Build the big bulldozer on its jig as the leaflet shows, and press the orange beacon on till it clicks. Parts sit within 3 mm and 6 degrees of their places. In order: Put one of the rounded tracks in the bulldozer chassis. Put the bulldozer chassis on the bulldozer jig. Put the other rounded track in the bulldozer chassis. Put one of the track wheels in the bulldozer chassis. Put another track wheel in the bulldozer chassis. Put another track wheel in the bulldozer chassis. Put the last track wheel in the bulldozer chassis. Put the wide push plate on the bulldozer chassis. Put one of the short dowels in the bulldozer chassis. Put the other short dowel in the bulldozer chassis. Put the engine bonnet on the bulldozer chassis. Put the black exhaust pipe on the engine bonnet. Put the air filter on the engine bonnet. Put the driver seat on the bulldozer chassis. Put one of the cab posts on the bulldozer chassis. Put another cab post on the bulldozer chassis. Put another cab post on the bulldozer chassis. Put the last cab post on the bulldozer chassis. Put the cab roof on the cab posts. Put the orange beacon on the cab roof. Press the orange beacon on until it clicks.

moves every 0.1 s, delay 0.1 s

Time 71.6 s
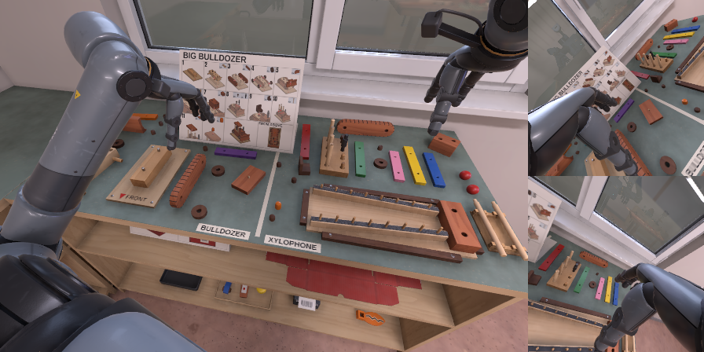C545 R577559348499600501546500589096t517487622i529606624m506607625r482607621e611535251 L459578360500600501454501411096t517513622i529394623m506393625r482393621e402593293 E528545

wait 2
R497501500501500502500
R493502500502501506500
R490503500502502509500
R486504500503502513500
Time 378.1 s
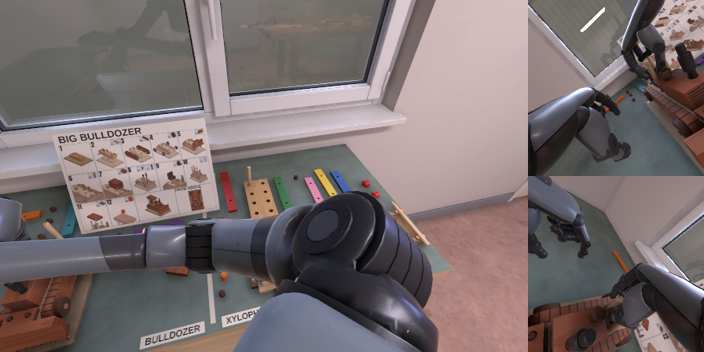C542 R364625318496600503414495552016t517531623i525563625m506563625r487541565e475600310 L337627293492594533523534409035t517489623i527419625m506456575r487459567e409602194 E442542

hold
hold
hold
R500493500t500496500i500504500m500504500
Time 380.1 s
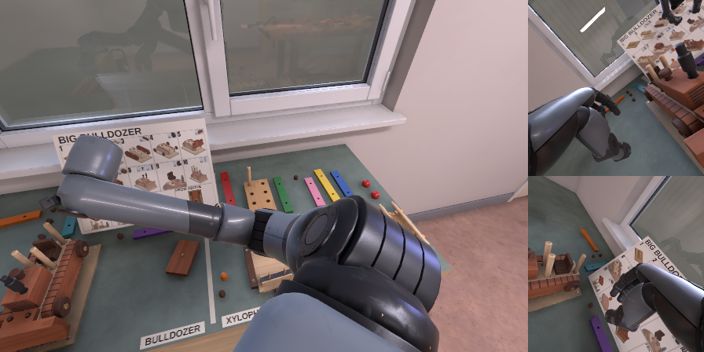C542 R407614349497600502426497567024t517527623i525567625m506567625r487540566e506609323 L337627293492594533523534409035t517489623i527419625m506456575r487459567e409602194 E442542

R544505531500506499500e536503506
R544505531500506499500
R544505532500506499500
R544505532500506499500
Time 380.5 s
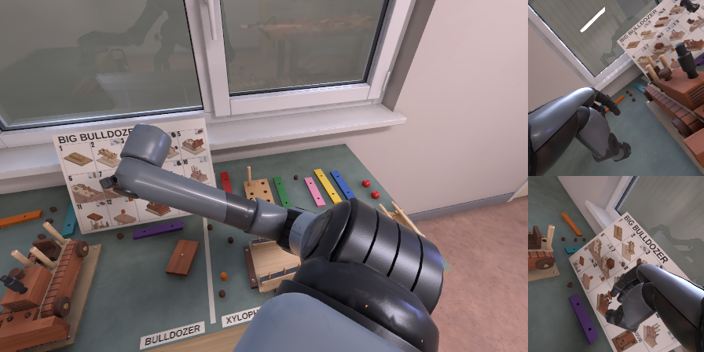C542 R427616363498600502432498574024t517527623i525567625m506567625r487540566e522610325 L337627293492594533523534409035t517489623i527419625m506456575r487459567e409602194 E442542

R544504532500506499500
R543504531500505499500
R543505531500506500500
R544505531500506500500
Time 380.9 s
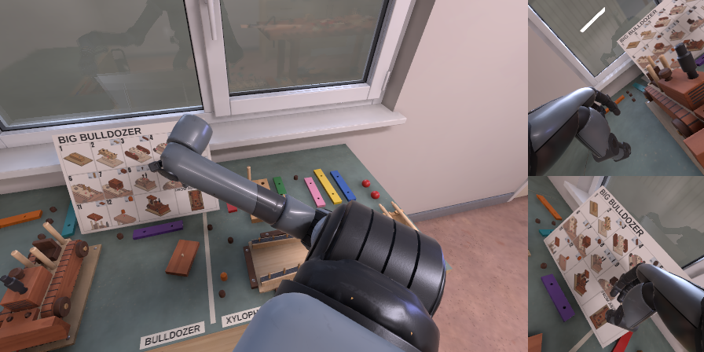C542 R446618377499600501439498579024t517527623i525567625m506567625r487540566e535611323 L337627293492594533523534409035t517489623i527419625m506456575r487459567e409602194 E442542

R545505532500506499500
R544505532500506499500
R544505531500506499500
R544504531500506499500
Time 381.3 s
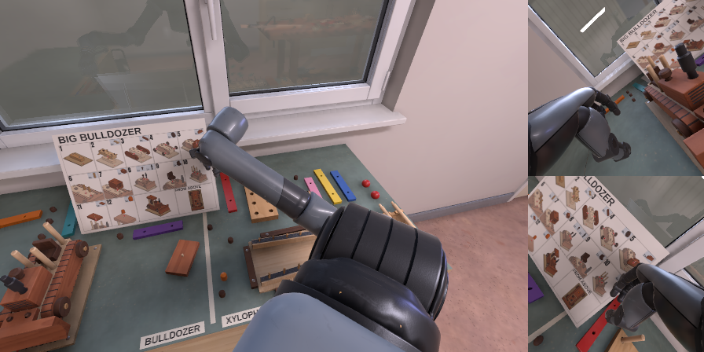C542 R466621391499600501446499584024t517527623i525567625m506567625r487540566e545609321 L337627293492594533523534409035t517489623i527419625m506456575r487459567e409602194 E442542

R543505531500505500500
R538504527500505500500
R532503523500505499500
R523502516500503499500
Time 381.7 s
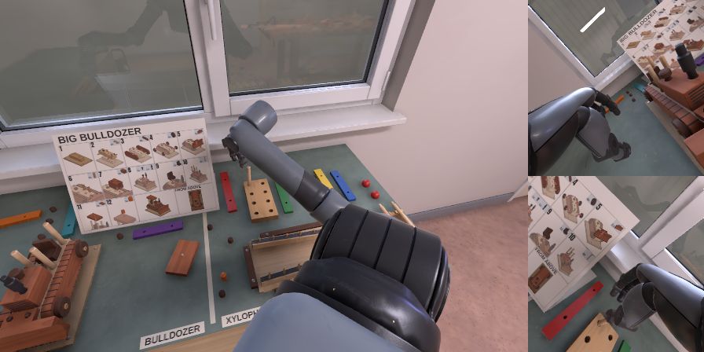C542 R482622403500600500453500588024t517527623i525567625m506567625r487540566e551608320 L337627293492594533523534409035t517489623i527419625m506456575r487459567e409602194 E442542

R514502510
R507501505500501500500
hold
hold
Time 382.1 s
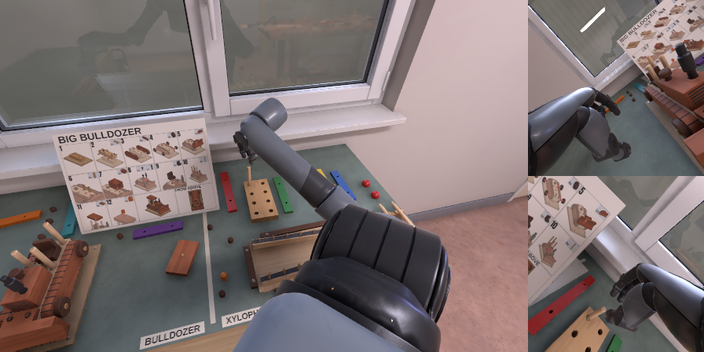C542 R486623406500600500454500589024t517527623i525567625m506567625r487540566e552607320 L337627293492594533523534409035t517489623i527419625m506456575r487459567e409602194 E442542

hold
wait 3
R500505499
R499511498
R499517498
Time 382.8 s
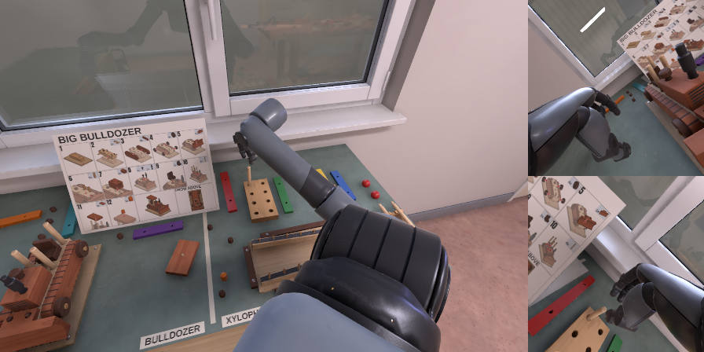C542 R486625406500600500454500589024t517527623i525567625m506567625r487540566e552608319 L337627293492594533523534409035t517489623i527419625m506456575r487459567e409602194 E442542

R498521498
R499521499
R500519500t500502501i500497500m500497500
R501514500t500504499i500497499m500497499
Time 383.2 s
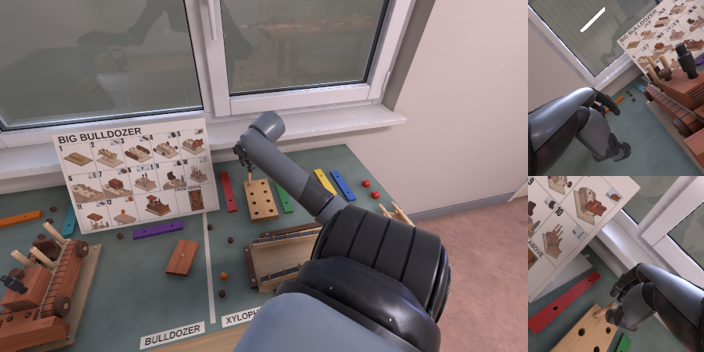C542 R486633405500600500454500589024t517527623i525567625m506567625r487540566e552610316 L337627293492594533523534409035t517489623i527419625m506456575r487459567e409602194 E442542

R500509499t500502500i500498500m500498500
R500504499
R500502500
hold
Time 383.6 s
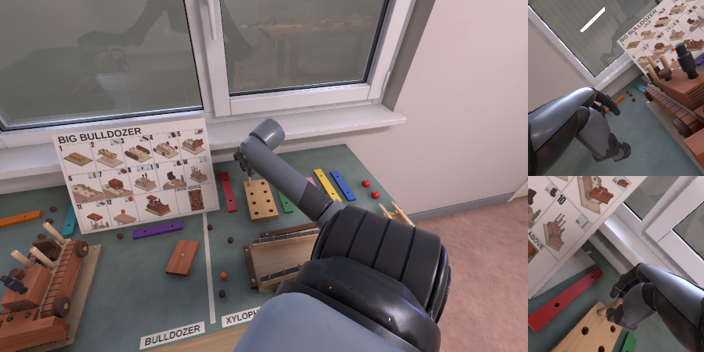C542 R486637405500600500454500589019t517529623i525565625m506565625r487540566e552611315 L337627293492594533523534409035t517489623i527419625m506456575r487459567e409602194 E442542

Rt500501500i500497500m500497500
Rt500504500i499494500m500495500
Rm500494500
Rt500504500i499494500m500494500
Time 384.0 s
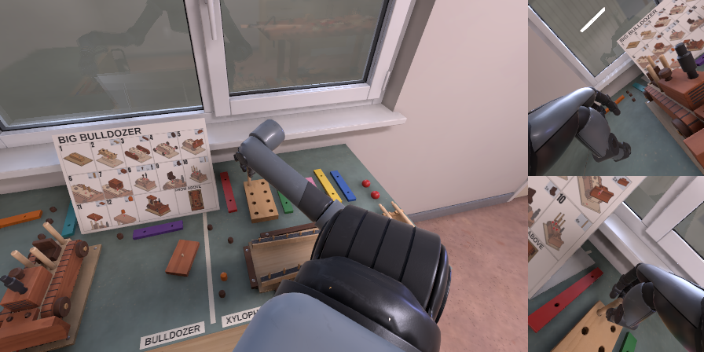C542 R486637405500600500454500589014t517531623i525561625m506562625r487540566e552611315 L337627293492594533523534409035t517489623i527419625m506456575r487459567e409602194 E442542

Rt500504501i499494500m500494500
Rt500504501i499494500m500494500
Rt500505500i499494500m500494500
Rt501507497i500496498m500497498
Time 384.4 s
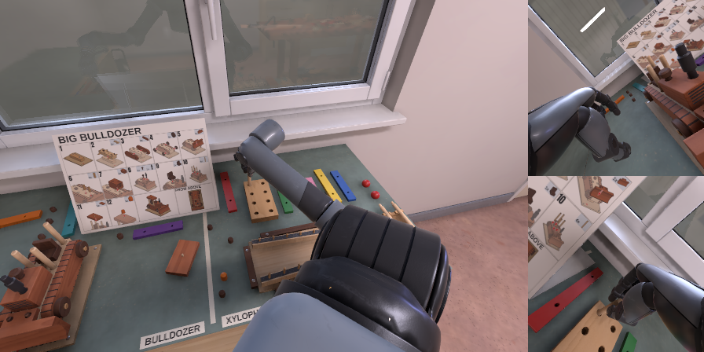C542 R486637405500600500454500589005t517534625i524556626m506555625r487540566e552611316 L337627293492594533523534409035t517489623i527419625m506456575r487459567e409602194 E442542

Rt502515494i499493496m500494496r500500497
Rt503522491i499490495m500492494
Rt502520492i499491496r500500497
Rt502520492i499489496m500490495r500500497
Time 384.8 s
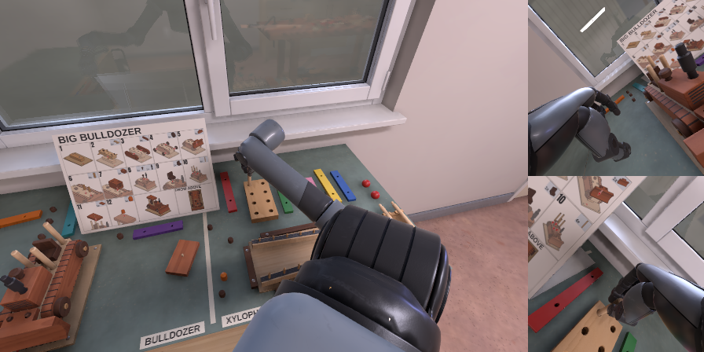C542 R486637405500600500454500589001t517537623i524554624m506555624r487540564e552611315 L337627293492594533523534409035t517489623i527419625m506456575r487459567e409602194 E442542

Rr500500497
Rt502519493
Rr500500497
R500498500
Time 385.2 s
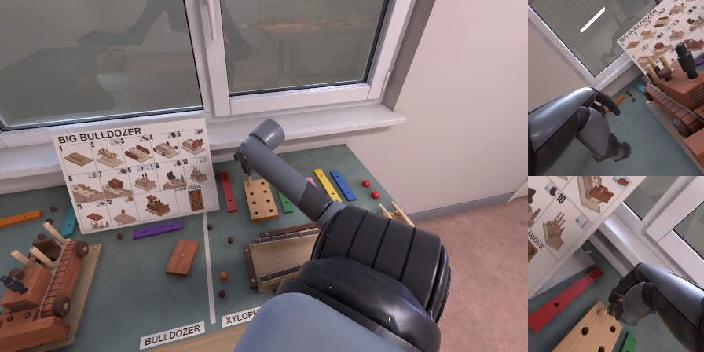C542 R486637405500600500454500589001t517537623i524554625m506555624r487540560e552611315 L337627293492594533523534409035t517489623i527419625m506456575r487459567e409602194 E442542

R500493500
R500487500r500501498
R500482499e503494506
R500479499
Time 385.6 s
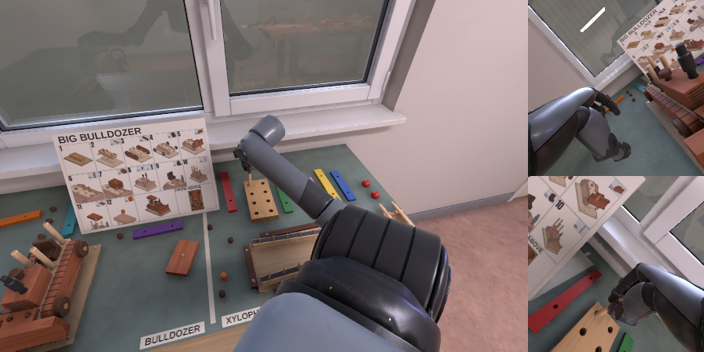C542 R485632405500600500454500589001t517537623i524554625m506555624r487541558e552609317 L337627293492594533523534409035t517489623i527419625m506456575r487459567e409602194 E442542

R499477497r500501499
R494476493500498500500
R487478483500496500500
R480479474501495500500
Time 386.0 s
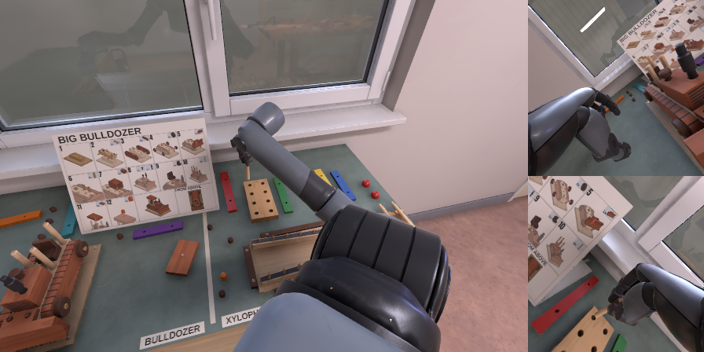C542 R483622401500600500452500588001t517537623i524554625m506555624r487542557e552608319 L337627293492594533523534409035t517489623i527419625m506456575r487459567e409602194 E442542

R473481467501493500500
R468482464500492500500
R463485466500491500500
R458489470500491500500
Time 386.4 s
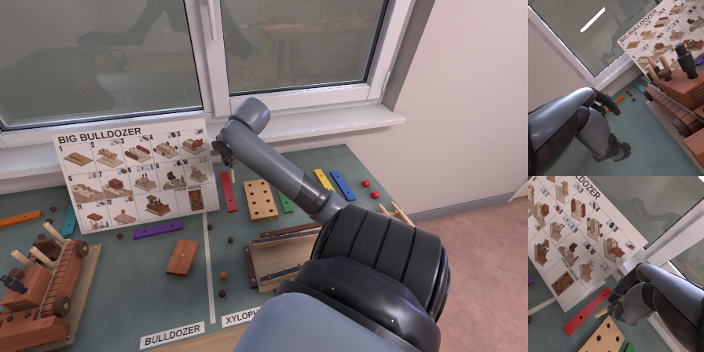C542 R469614387500600502442498581001t517537623i524554625m506555624r487542557e549608320 L337627293492594533523534409035t517489623i527419625m506456575r487459567e409602194 E442542

R454492474500491500500
R452494477500491501500
R451496480500491501500
R451498481500491501500
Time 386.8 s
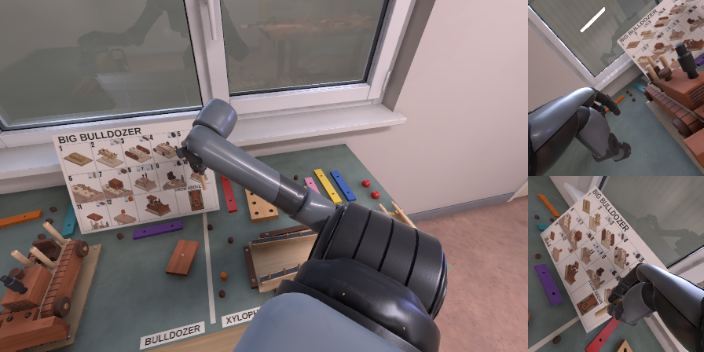C542 R448612376499600502431498573001t517537623i524554625m506555624r487542557e538608326 L337627293491594533523534409035t517489623i527419625m506456575r487459567e409602194 E442542

R450499482501491501500
R449499483501490501500
R449499483500490501500
R449500483500491501500
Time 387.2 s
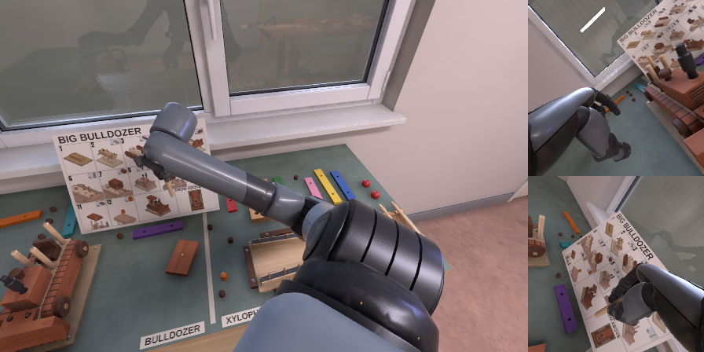C542 R426611369499600503422497562001t517537623i524554625m506555624r487542557e523606330 L337627293491594533523534409035t517489623i527419625m506456575r487459567e409602194 E442542

R450500484501491501500t501519493r500501500
R449500484501491502500
R449500484501491502500
R449500484500491501500
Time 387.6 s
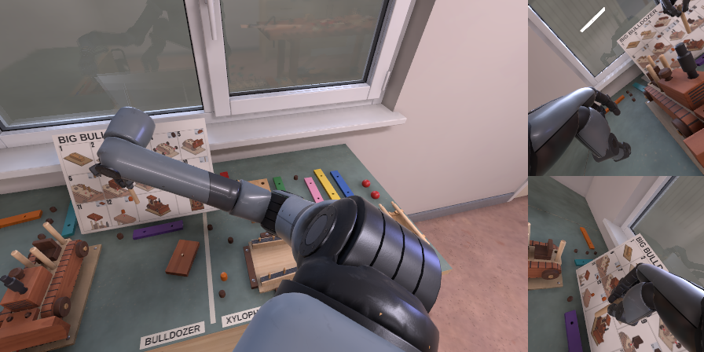C542 R403611362497600504414496551001t517537623i524554625m506555624r486543557e506602330 L337627293491594533523534409035t517489623i527419625m506456575r487459567e409602194 E442542

R449500484500491501500
R449500483501491502500
R450500483501491502500
R451500483500491502500
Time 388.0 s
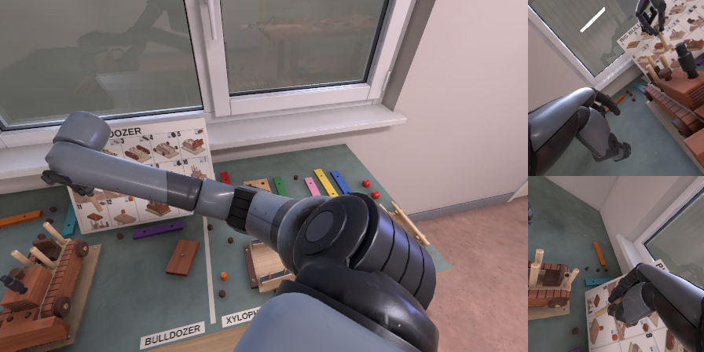C542 R381611354496600504408495538001t517537623i524554625m506555624r486543557e489595328 L337627293491594533523534409035t517489623i527419625m506456575r487459567e409602194 E442542

R454500482500492502500
R459500482501494501500
R468500484501495501500
R478500484
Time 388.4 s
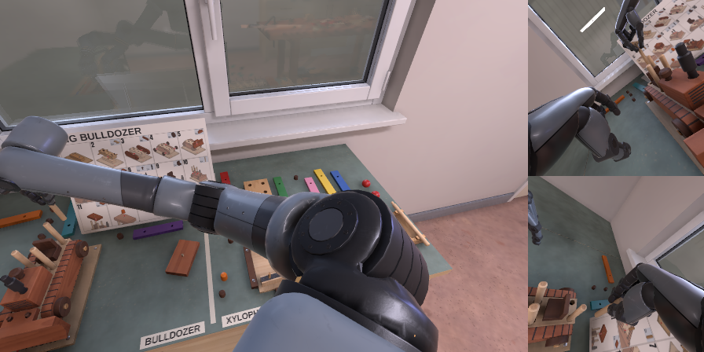C542 R363611347495600505404494529001t517537623i524554625m506555624r486543557e474588322 L337627293492594533523534409035t517489623i527419625m506456575r487459567e409602194 E442542

R487501481
R492501476
R498505477500499501500
R502509482
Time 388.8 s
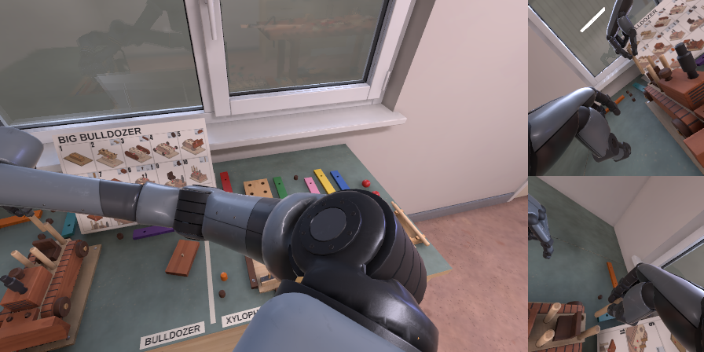C542 R359612337494600505404493528001t517537623i524554625m506555624r486543557e472589319 L337627293492594533523534409035t517489623i527419625m506456575r487459567e409602194 E442542

R503512490
R501513496
R500509499
hold
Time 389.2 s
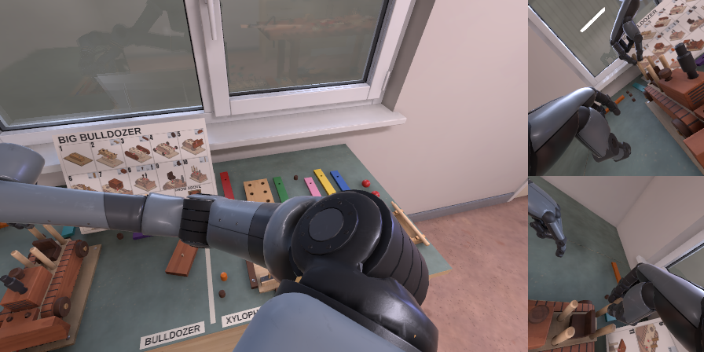C542 R360617334494600504404493527001t517537623i524554625m506555624r486543557e473591317 L337627293492594533523534409035t517489623i527419625m506456575r487459567e409602194 E442542

hold
hold
hold
R500502501499500498500
R500505501498500497500
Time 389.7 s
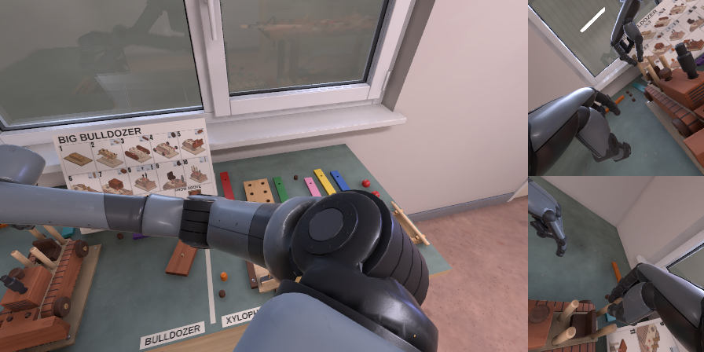C542 R360617335495600504404494528001t517537623i524554625m506555624r486543557e473591317 L337627293492594533523534409035t517489623i527419625m506456575r487459567e409602194 E442542

R499506500498500498500
R500506500
R500505500
R501506500
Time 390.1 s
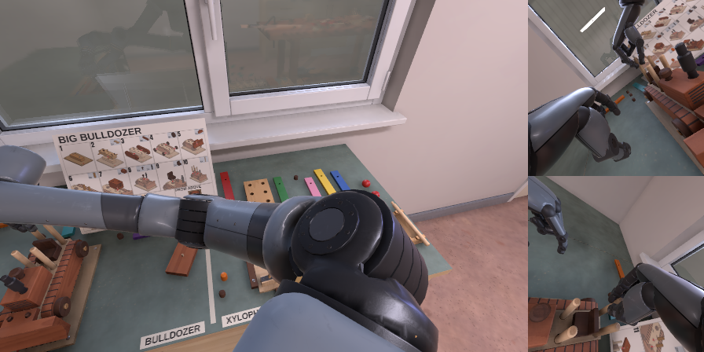C542 R359620335497600502404496528001t517537623i524554625m506555624r486543557e472591317 L337627293492594533523534409035t517489623i527419625m506456575r487459567e409602194 E442542

R501507500
R500509500
R500510500
R500508500
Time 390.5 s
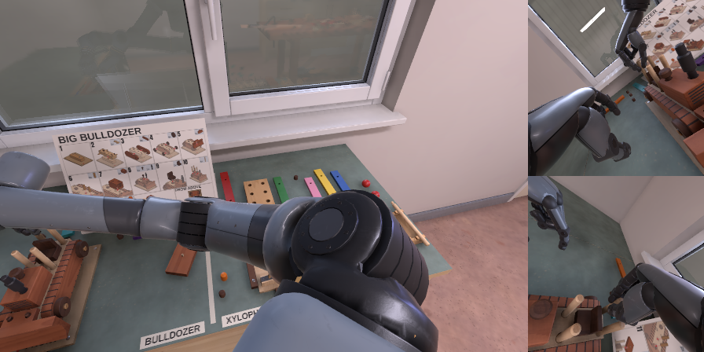C542 R360624335497600502404496528001t517537623i524554625m506555624r486543557e473592316 L337627293492594533523534409035t517489623i527419625m506456575r487459567e409602194 E442542

R500504500
R501502500
hold
hold
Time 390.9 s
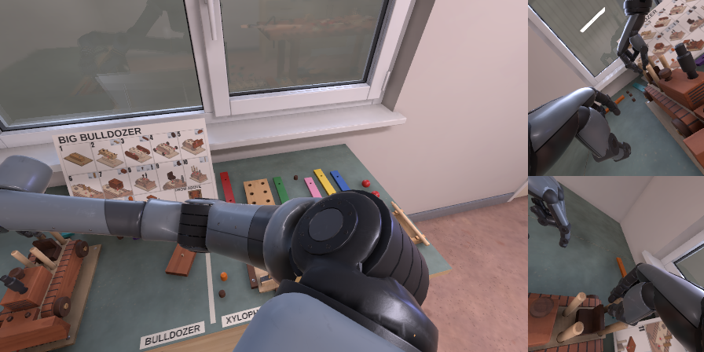C542 R359624335497600502404496528001t517537623i524554625m506555624r486543557e472592316 L337627293492594533523534409035t517489623i527419625m506456575r487459567e409602194 E442542

hold
Rt501511496i500495498m500494497
Rt500501500i500499500m500499500
Rt500499500i500501500m500501500
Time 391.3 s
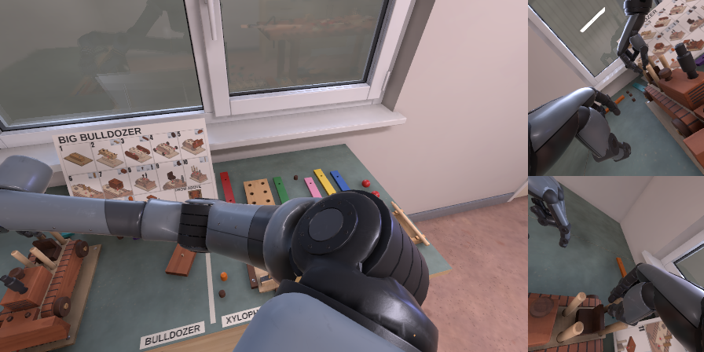C542 R359624335497600502404496528002t517536623i524554625m506555625r486543557e473592316 L337627293492594533523534409035t517489623i527419625m506456575r487459567e409602194 E442542

Rt500499500i500502500m500502500
R500502500t500498500i500502500m500502500
Rt500498500i500503500m500503500
Rt500494500i501508500m500507500r500499503
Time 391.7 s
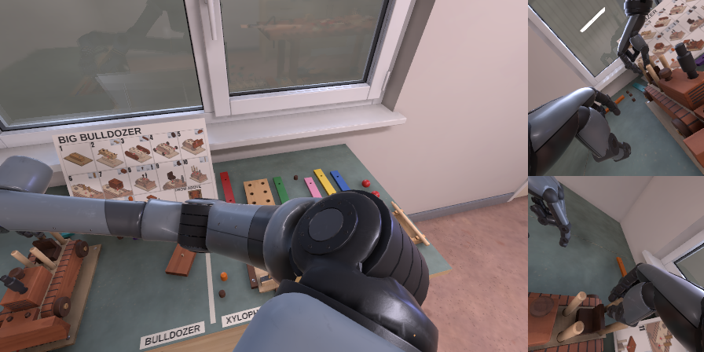C542 R360625335497600502404496528007t517533624i524557625m506558625r486543557e473592316 L337627293492594533523534409035t517489623i527419625m506456575r487459567e409602194 E442542

Ri501507500r500498506
Rt500498500m500504500r500497507
Ri500501500r500499506
Rr500500504
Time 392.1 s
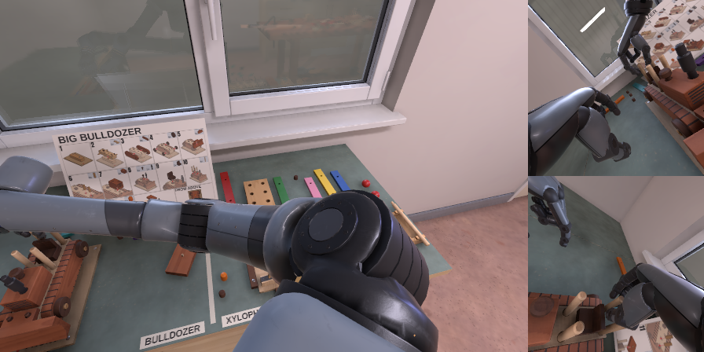C542 R360625335497600502404496528017t517530624i525564625m506563625r487540564e473592316 L337627293492594533523534409035t517489623i527419625m506456575r487459567e409602194 E442542

hold
Rr500500502
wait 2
R500493500t500496500i500504500m500504500
R500485500
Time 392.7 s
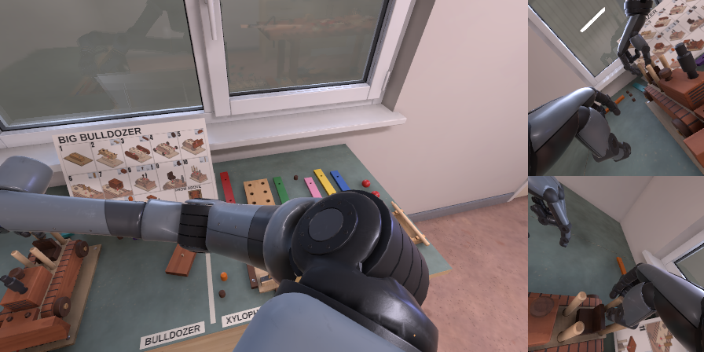C542 R360625335497600502404497528017t517530624i525563625m506563625r487540567e473592316 L337627293492594533523534409035t517489623i527419625m506456575r487459567e409602194 E442542

R500477500m500503500
R501474500
R502475500
R505480500t500498500i500502500m500502500e501494507
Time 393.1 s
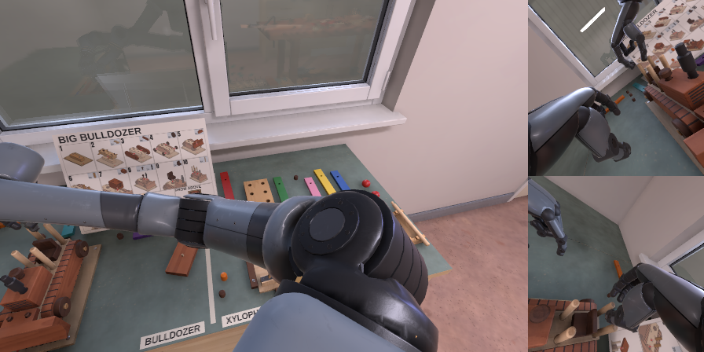C542 R360615335497600502404496528024t517526624i525567625m506567625r487541567e472589318 L337627293492594533523534409035t517489623i527419625m506456575r487459567e409602194 E442542

R514489499t500493500i501508500m500508500
R525498497499499500500t500487500i501513500m500513500
R537507495499499499500t500483500i502516500m500517500
R545512494500498499500t500481500i502517500m500518500
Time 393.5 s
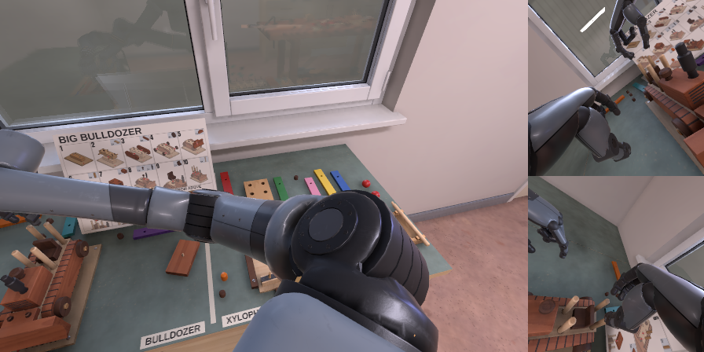C542 R368611334497600502404496527042t517518624i526576625m506576625r487541567e480595322 L337627293492594533523534409035t517489623i527419625m506456575r487459567e409602194 E442542

R549515493500498499500t500485500i501514500m500514500
R551515494499498499500
R552516494499498499500
R552517495499498499500
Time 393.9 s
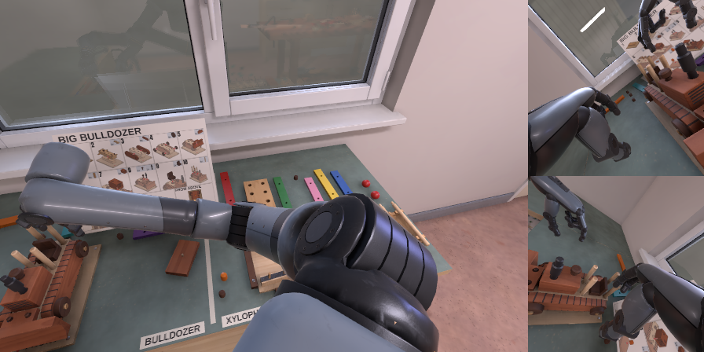C542 R389618331497600502403496524075t516501624i528592625m506593625r487541567e500607323 L337627293492594533523534409035t517489623i527419625m506456575r487459567e409602194 E442542

R552518498499497498500
R552520499500497498500
R551521502500497499500
R549523505499497499500
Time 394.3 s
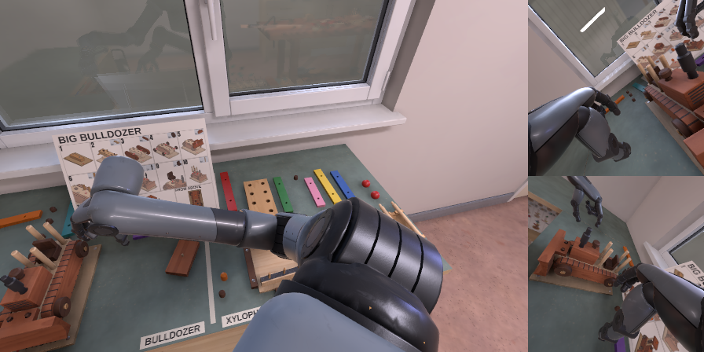C542 R412626330498600501402497520076t516500624i528593625m506593625r487541567e523613322 L337627293492594533523534409035t517489623i527419625m506456575r487459567e409602194 E442542

R548524507499497499500
R547525509499497498500
R541523510500497498500
R533520510500497499500
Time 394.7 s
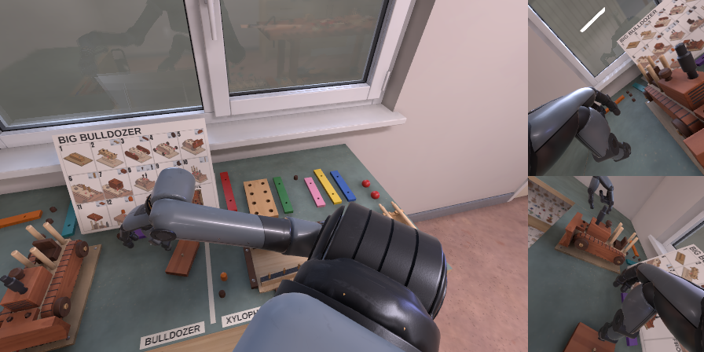C542 R433636334499600500401499516076t516500624i528593625m506593625r487541567e545612317 L337627293492594533523534409035t517489623i527419625m506456575r487459567e409602194 E442542

R523515508
R514509505500499499500
R507504503
hold
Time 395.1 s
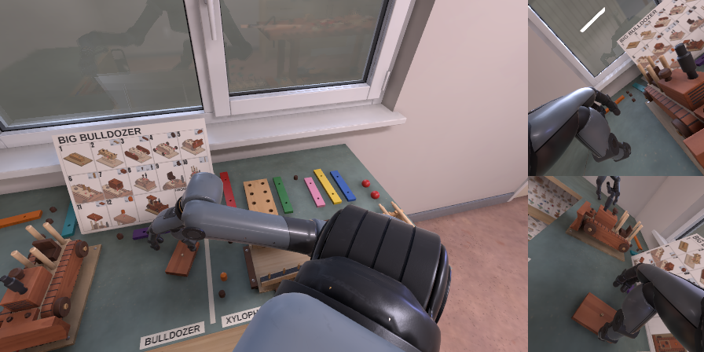C542 R442642337500600500401500513076t516500624i528593625m506593625r487541567e552610315 L337627293492594533523534409035t517489623i527419625m506456575r487459567e409602194 E442542

hold
hold
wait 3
R501505500
R501512500
